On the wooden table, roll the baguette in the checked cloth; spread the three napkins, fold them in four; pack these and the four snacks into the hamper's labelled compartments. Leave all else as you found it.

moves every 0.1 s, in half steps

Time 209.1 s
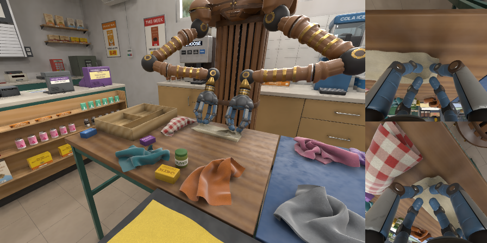C521 R528590482478592467583500445029t500476679i524500679m500524679r476500679e446508533 L570591453477591466595529514031t500525679i525500679m500475679r475500679e676507429

R512494524517500490500t500495500i505500500m500505500r495500500 L519492518519500486500t500504500i505500500m500495500r495500500
R515490532520500487500t500498500i502500500m500502500r498500500 L523490522521500485500t500502500i503500500m500498500r497500500
R512484529521500485500t500496500i505500500m500505500r495500500 L524482516523500486500t500504500i504500500m500496500r496500500
R506476522521500485500t500498500i502500500m500502500r498500500 L519474507523500486500
R500464515520500487500t500496500i504500500m500504500r496500500 L517468500523500486500t500503500i503500500m500497500r497500500
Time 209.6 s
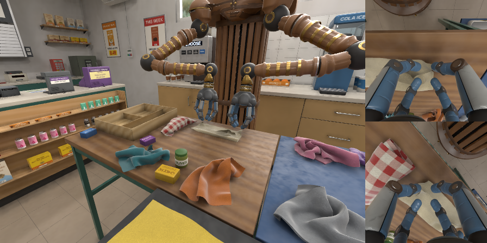C521 R532587489490598485583500445040t500470679i530500679m500530679r470500679e443506537 L576587457490598485597513519041t500531679i530500679m500470679r470500679e677502426

R496456511520500487500t500498500i502500500m500502500r498500500 L515466495520500487500t500502500i503500500m500497500r497500500e497460480
R492456510514500491500t500496500i505500500m500505500r495500500 L514464491514500491500t500504500i504500500m500496500r496500500
R488458508509500495500t500498500i502500500m500502500r498500500 L512464487509500495500t500502500
R487460506506500496500t500495500i505500500m500505500r495500500 L511464483506500496500t500504500i504500500m500495500r496500500
R485460505505500498500t500498500i502500500m500502500r498500500 L511464478504500495500m500497500
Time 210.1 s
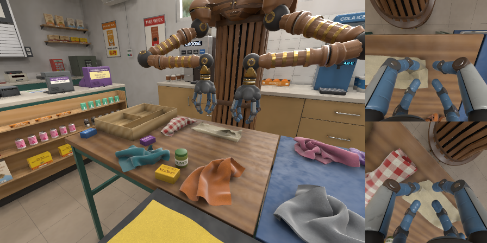C521 R530575492498600497583500445049t500465679i534500679m500534679r466500679e438501540 L580577454498600497598503519050t500535679i535500679m500465679r465500679e679492422

R484464502505500498500t500495500i505500500m500505500r495500500 L507466477503500497500t500504500i504500500m500496500r496500500
R485470500503500497500t500498500i502500500m500502500r498500500 L504470478503500497500
R487478501503500499500t500497500i504500500m500504500r496500500 L505478483t500503500i503500500m500497500r497500500
R491486501503500499500 L502488490
L501494496500500500500t500501500
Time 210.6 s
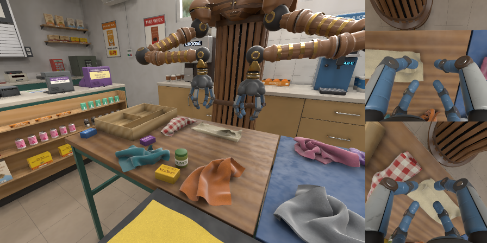C521 R526568492500600500583500445059t500461679i539500679m500539679r461500679e435497542 L582571449500600499598500519059t500540679i539500679m500461679r461500679e681486421

hold
hold
hold
L490502504503500499500
L476506506503500497500
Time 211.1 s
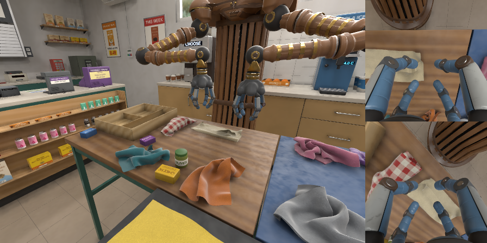C521 R526568492500600500583500445060t500460679i540500679m500540679r460500679e435497542 L580571449500600501598499519060t500540679i540500679m500460679r460500679e680486420

L457512506506500496500
L439518506509500495500
L432524507509500493500
L432528507512500492500
L443528507512500492500
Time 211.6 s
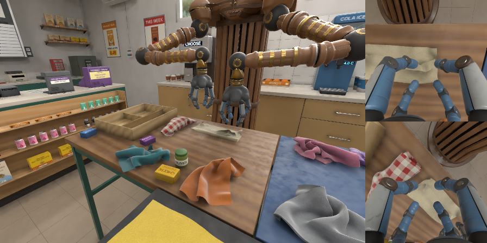C521 R526568491500600500583500445060t500460679i540500679m500540679r460500679e436497542 L564578450508599511598491519060t500540679i540500679m500460679r460500679e660494415

L457528506511500494500
L475530503509500495500e462516498
L490532503508500497500e478512500
L499534502
L502536501
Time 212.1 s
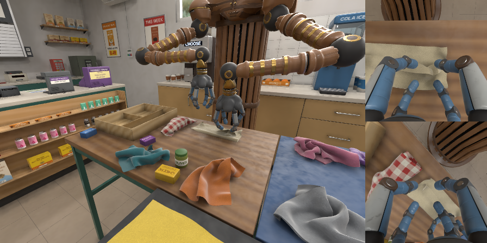C521 R526568492500600500583500445060t500460679i540500679m500540679r460500679e436497542 L559587451512598518597485518060t500540679i540500679m500460679r460500679e651499415

L501532503
L500526504
L504518506
L505510509
L507504514
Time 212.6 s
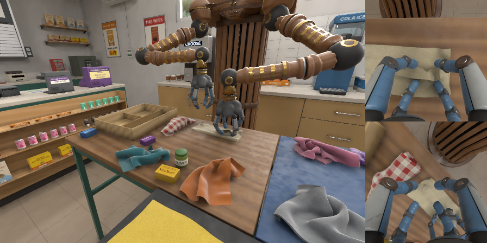C521 R526568492500600500583500445060t500460679i540500679m500540679r460500679e435497542 L560593452511598517597485518060t500540679i540500679m500460679r460500679e651502417

L509500516
L509498514
L509498514
L510498517
L510496517
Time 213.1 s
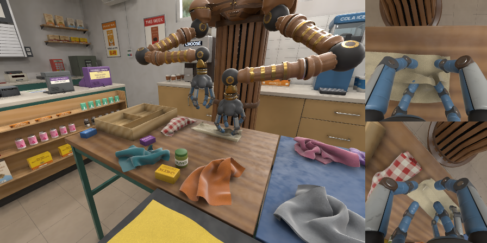C521 R526568492500600500583500445060t500460679i540500679m500540679r460500679e435497542 L563593456511598517597486518060t500540679i540500679m500460679r460500679e653503418

L510496517
L510498517
L510500517
L510500517
L510500517
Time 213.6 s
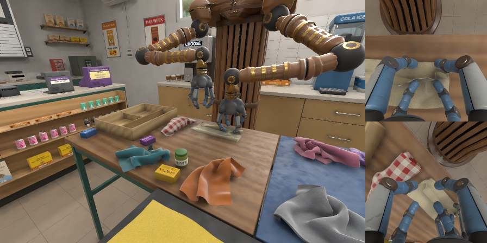C521 R526568492500600500583500445060t500460679i540500679m500540679r460500679e435497542 L565592460511598517597486518060t500540679i540500679m500460679r460500679e655504419

L510498517
L510498517
L509500516
L509502514
L508500512
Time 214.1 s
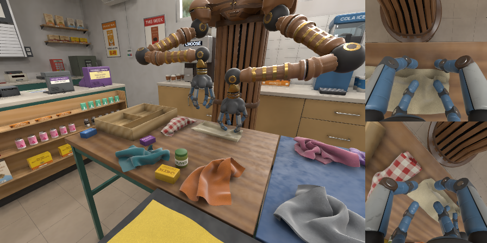C521 R526568492500600500583500445060t500460679i540500679m500540679r460500679e435497542 L568593464511598517597486518060t500540679i540500679m500460679r460500679e657504420

L504500510
hold
hold
L501498503
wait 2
L501500503
L501502503
